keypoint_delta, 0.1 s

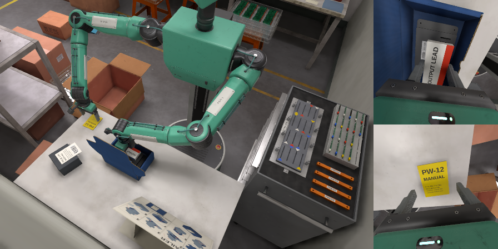R -521 1191 856, 0 100 0, -92 0 40, 97. L -249 1139 602, 1 100 -1, 47 0 88, 52. Base. Camera 1249, 4 82 56, 100 -5 0

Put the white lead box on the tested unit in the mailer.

R501500499 L495543500500500497503501505 B500500500
